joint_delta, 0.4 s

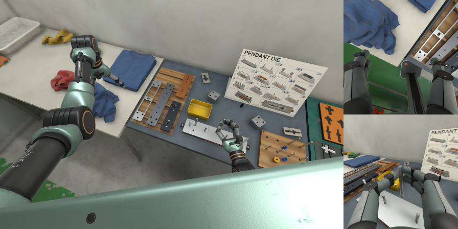R joints -37 13 100 16 24 86, 411 -304 159, 100 1 -6, 1 -100 1, 5, tips 0 -11 145, 12 11 146, -12 11 146. L joints 51 0 48 0 -99 90, 657 237 218, 0 0 -100, 0 -100 0, 126, tips 0 75 145, 12 -74 147, -12 -74 147. Torso joints 863. Base. Camera 120 -10 807, 50 -7 -87, -14 -99 0

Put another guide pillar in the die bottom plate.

R551394488076482803495t500510496i500493497m500493498 B500500500
